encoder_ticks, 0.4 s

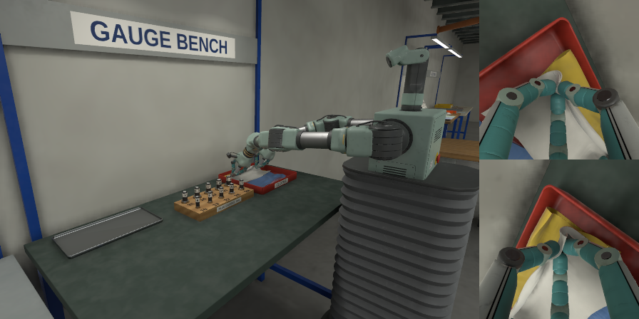R joints 86 10 -106 47 -126 55 37, 788 -113 906, 61 0 -79, -79 0 -61, 6, tips 0 -8 146, 10 7 147, -10 7 147. L joints 86 7 -105 45 -127 56 37, 788 87 908, 61 -1 -79, 79 0 61, 4, tips 0 7 146, 10 -7 147, -9 -7 147. Torso joints 373. Base. Camera -187 1149 1372, 64 -72 -26, -75 -66 0
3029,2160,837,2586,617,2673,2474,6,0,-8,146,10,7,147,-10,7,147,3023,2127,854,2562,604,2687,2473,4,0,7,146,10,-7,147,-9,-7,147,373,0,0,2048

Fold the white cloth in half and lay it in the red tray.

3023,2155,836,2573,615,2666,2474,0,0,-3,143,9,5,146,-9,5,147,3016,2121,855,2548,600,2675,2475,0,0,3,143,9,-5,147,-8,-5,147,373,0,0,2048
